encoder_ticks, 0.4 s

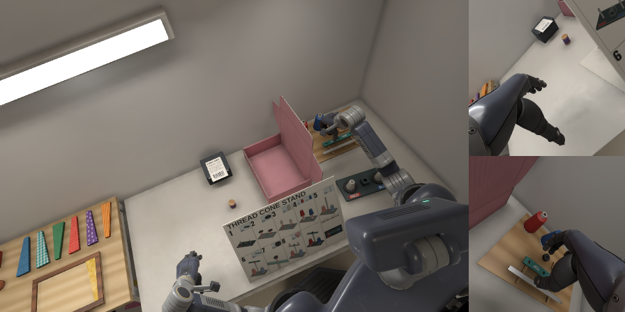R joints 52 48 -42 90 25 -90 6, 546 -392 126, -6 -9 -99, 98 -18 -5, 54, tips 15 12 125, 24 81 125, 6 82 125, -10 40 66, -21 39 59. L joints 50 29 -4 107 42 -115 -46, 400 381 125, 0 0 -100, -90 43 0, 96, tips 15 12 123, 21 -106 124, 4 -106 125, -13 -107 122, -28 -104 102. Torso joints 553. Base. Camera 59 242 1151, 54 -20 -82, -56 -81 -18
2636,2592,1573,3068,2337,1024,2117,54,15,12,125,24,81,125,6,82,125,-10,40,66,-21,39,59,2617,2381,1997,3266,2524,736,1526,96,15,12,123,21,-106,124,4,-106,125,-13,-107,122,-28,-104,102,553,0,0,2048

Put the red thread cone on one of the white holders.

2520,2732,1632,2779,2510,1156,1909,55,15,12,125,24,82,126,6,82,125,-10,40,66,-21,39,59,2618,2381,1998,3266,2524,735,1526,96,15,12,123,21,-106,124,4,-106,125,-13,-107,122,-28,-104,102,553,0,0,2048
